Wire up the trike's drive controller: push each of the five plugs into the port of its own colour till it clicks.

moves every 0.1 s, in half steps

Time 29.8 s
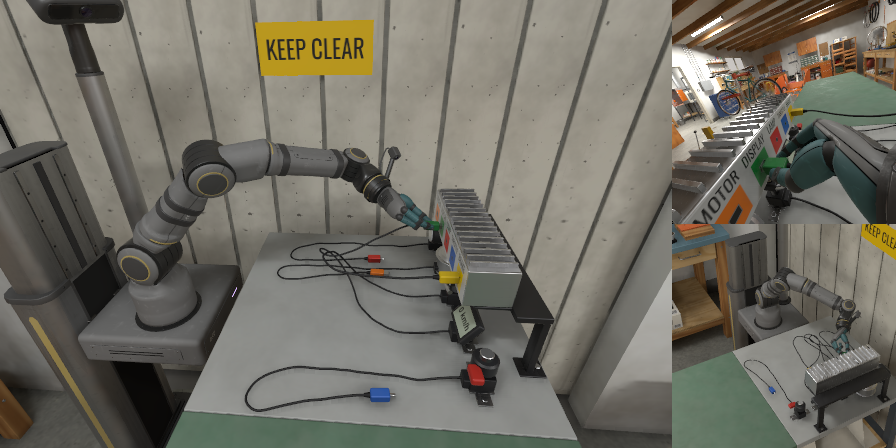C530 R547592409586549486484499401004t510528604i513552605m506538553e441561408

R527502500500506500500
R529502498500506500500
R529504498
R522504499500504500500
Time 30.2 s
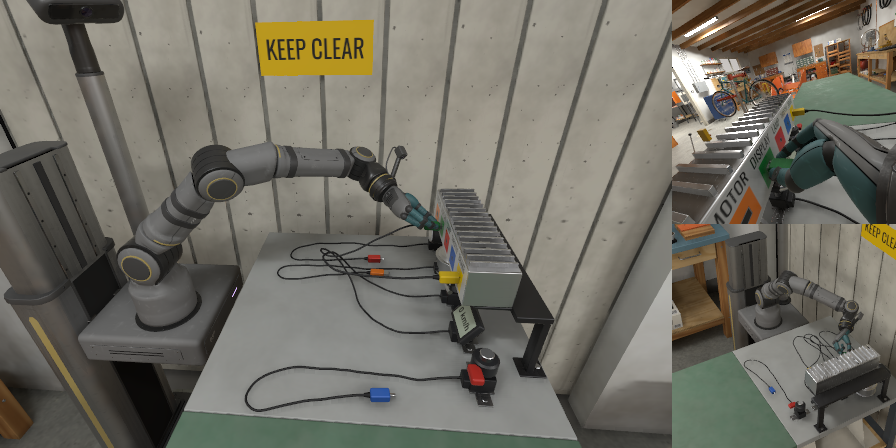C530 R550592409586549483481500402004t511528604i513552605m506538553e444564409

R517504500t505531485m500500499
hold
hold
R513504500500500500500
hold
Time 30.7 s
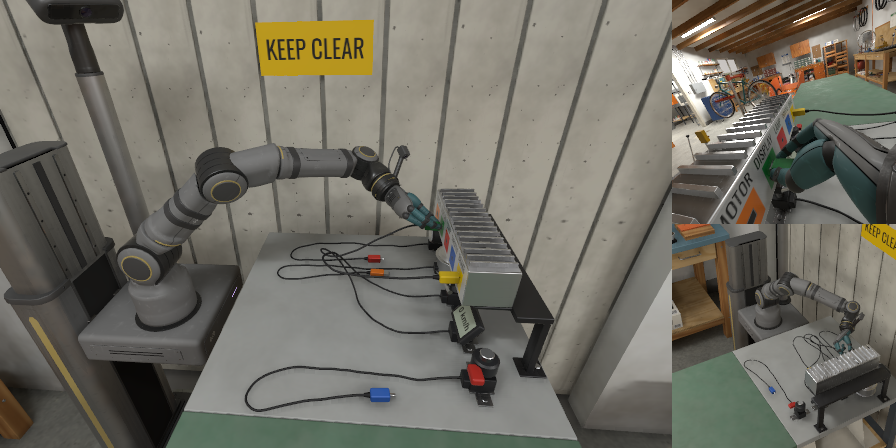C530 R551592409586548482479500402003t509529603i513552605m506538552e445565410

hold
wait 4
R508504497500494500500t506525489i506472487
R505502494500488500500t504518493i503480492
R502502493500486500500t501506498i501493498
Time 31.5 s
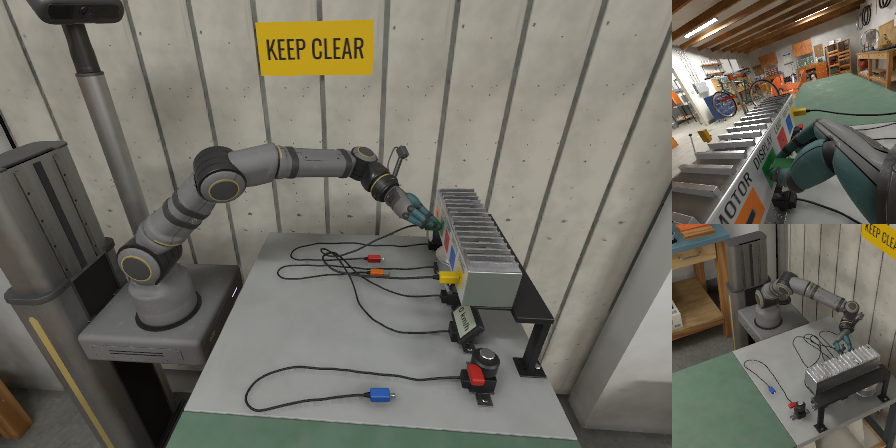C530 R551592409586548483481500402004t510529604i513553606m506538552e444564409

R501502492500486500500t499500500i500501500
R501502492500490500500t500499500i500501500
R500502493501492502500t500499500i500501500
R497502492501494502500t500499500i500502500
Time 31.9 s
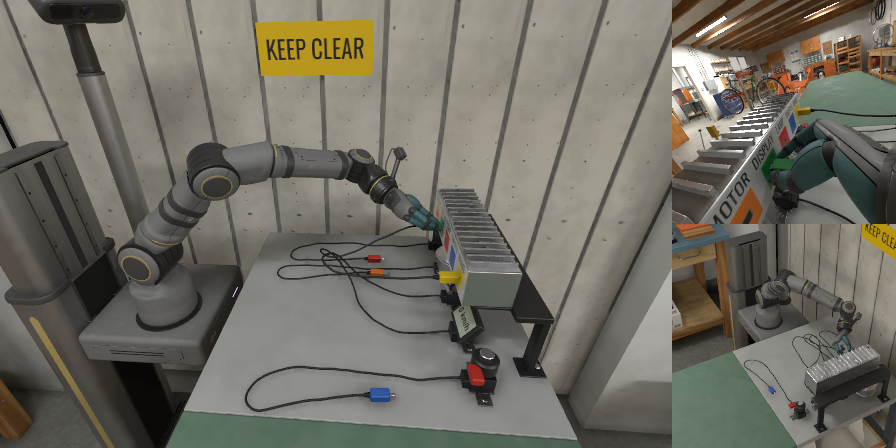C530 R551592409587548489488500401008t509525604i513555606m506538552e442562407

R492504493t501495500i500505500m500500501
R479504496t502495500i500503500m500499505
R464504499t503499500i500498500
R452504503t502502500m500500505
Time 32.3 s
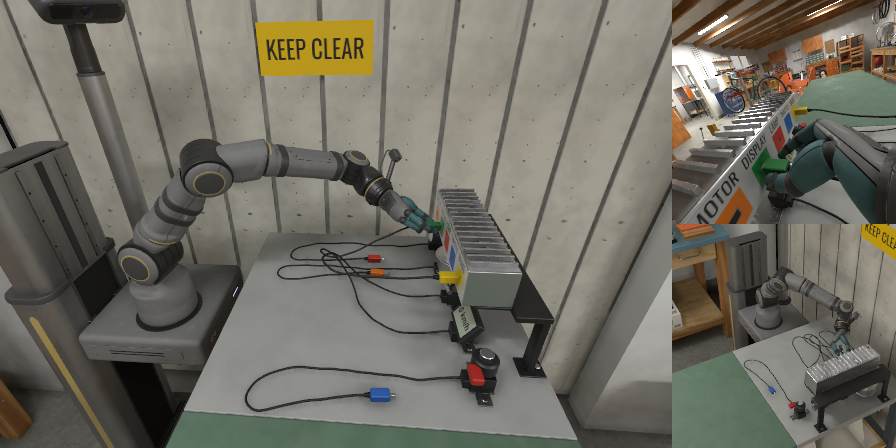C530 R548593408587549490489500401012t512521604i513557606m506537556e439559406

R449504506t502503500i500496499m499500507
R461502505t501505500i501495499
R477500502i500496500
Rt500499500i500501500m500500501
